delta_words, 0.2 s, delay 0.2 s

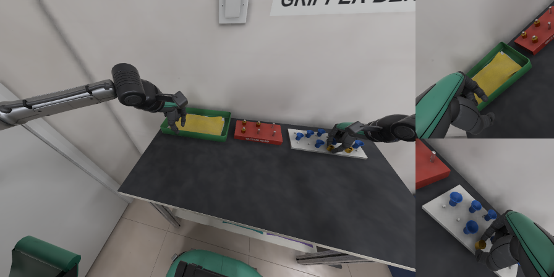R 442 419 330, 0 100 -1, 8 1 100, 8, tips 15 30 124, 15 63 126, 6 44 74, -10 41 66, -21 39 60. L -112 317 358, 0 100 0, -36 0 -93, 12, tips 15 -27 124, 15 -66 126, 6 -43 74, -10 -40 66, -21 -39 60. Base. Head 14 35. Camera 446, -4 73 68, 100 5 0

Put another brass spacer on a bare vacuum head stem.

R right 0 close 8t501507498i502491498m500500499r500500500l501500499 L right 0 open 1t500500500i500500499m500500500r500500499l500500500 B500500500
